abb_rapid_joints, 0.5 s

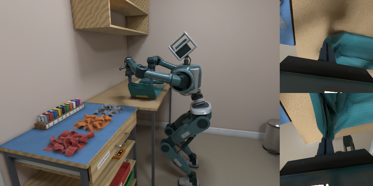R joints 111 4 -84 100 -68 94 98, 319 68 961, -1 0 -100, -1 -100 0, 3. L joints 104 17 -85 72 101 -102 -124, 521 67 962, -1 -2 -100, 0 -100 2, 3. Torso joints 256. Base. Camera -27 1535 1303, 29 -92 -27, -96 -29 -2
T_ROB_R: MoveAbsJ [110.6,4.0,-83.9,99.6,-68.0,93.7,97.8], vmax, fine, tool0;
T_ROB_R: g_MoveTo 3.4;
T_ROB_L: MoveAbsJ [103.6,17.3,-85.3,71.8,100.6,-101.6,-123.9], vmax, fine, tool0;
T_ROB_L: g_MoveTo 3.5;
Set_torso [255.7];
Set_base [0.0,0.0,0.0];

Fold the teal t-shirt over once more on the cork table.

T_ROB_R: MoveAbsJ [110.6,4.1,-83.9,99.7,-68.0,93.7,97.8], vmax, fine, tool0;
T_ROB_R: g_MoveTo 1.6;
T_ROB_L: MoveAbsJ [103.6,17.2,-85.3,71.7,100.5,-101.7,-123.9], vmax, fine, tool0;
T_ROB_L: g_MoveTo 2.2;
Set_base [1.4,-43.8,0.0];
